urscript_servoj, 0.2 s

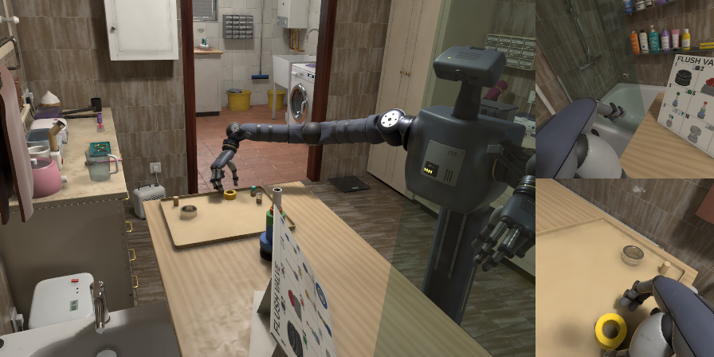R joints 42 67 -23 43 103 -76 -39, 515 -615 52, -5 36 -93, 99 13 0, 60, tips 15 10 124, 24 84 126, 6 85 125, -10 40 66, -22 40 59. L joints 87 81 -64 125 59 -73 83, 529 341 291, 41 -26 -88, -83 -51 -23, 96, tips 15 13 123, 24 -105 124, 6 -106 125, -10 -40 66, -21 -39 59. Torso joints 671. Base. Camera 1275 635 727, -55 -73 -40, -81 59 4
servoj([0.7277, 1.1635, -0.4053, 0.7587, 1.7904, -1.3259, -0.6747]) # right
rq_move(96) # right
set_thumb([0.015, 0.010, 0.124]) # right
set_index([0.024, 0.084, 0.126]) # right
set_middle([0.006, 0.085, 0.125]) # right
set_ring([-0.010, 0.040, 0.066]) # right
set_little([-0.022, 0.040, 0.059]) # right
servoj([1.5173, 1.4088, -1.1189, 2.1768, 1.0362, -1.2743, 1.4442]) # left
rq_move(0) # left
set_thumb([0.015, 0.013, 0.123]) # left
set_index([0.024, -0.105, 0.124]) # left
set_middle([0.006, -0.106, 0.125]) # left
set_ring([-0.010, -0.040, 0.066]) # left
set_little([-0.021, -0.039, 0.059]) # left
set_torso([0.671])
set_base([0.000, 0.000, 0.0000])

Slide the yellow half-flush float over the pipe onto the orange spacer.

servoj([0.6849, 1.1763, -0.4449, 0.7897, 1.8512, -1.2724, -0.6772]) # right
rq_move(100) # right
set_thumb([0.015, 0.013, 0.124]) # right
set_index([0.024, 0.082, 0.126]) # right
set_middle([0.006, 0.083, 0.125]) # right
set_little([-0.021, 0.040, 0.059]) # right
servoj([1.5186, 1.4084, -1.1181, 2.1765, 1.0375, -1.2758, 1.4434]) # left
set_index([0.024, -0.105, 0.125]) # left
set_ring([-0.010, -0.041, 0.065]) # left
set_base([0.000, 0.000, 0.0002])
